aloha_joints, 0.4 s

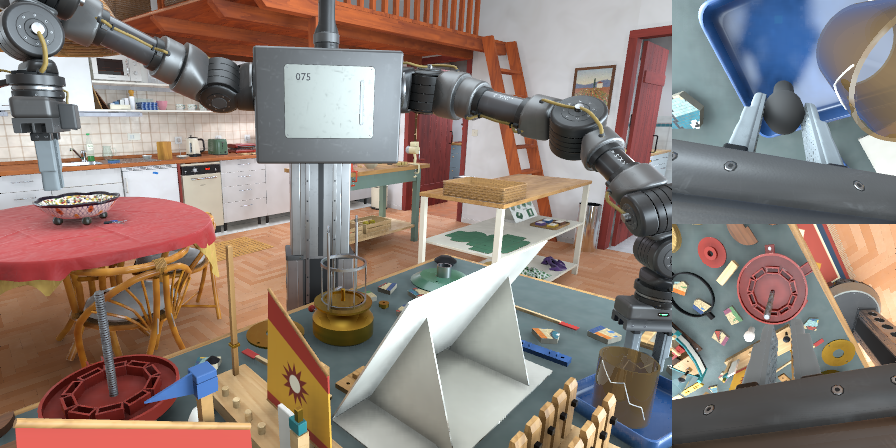R joints 131 56 -131 101 -79 21 26, 482 -444 401, 0 0 -100, -97 -23 0, 15. L joints 77 38 -124 46 -51 19 -85, 574 536 63, 0 -1 -100, -22 -97 1, 36. Torso joints 900. Base. Camera 1167 -105 490, -96 13 -24, 14 99 0
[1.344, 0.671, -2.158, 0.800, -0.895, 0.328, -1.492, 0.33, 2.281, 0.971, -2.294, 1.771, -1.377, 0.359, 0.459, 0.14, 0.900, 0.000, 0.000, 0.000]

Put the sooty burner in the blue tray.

[1.329, 0.659, -2.161, 0.772, -0.884, 0.339, -1.496, 0.00, 2.280, 0.970, -2.293, 1.771, -1.376, 0.359, 0.459, 0.14, 0.900, 0.000, 0.000, 0.000]
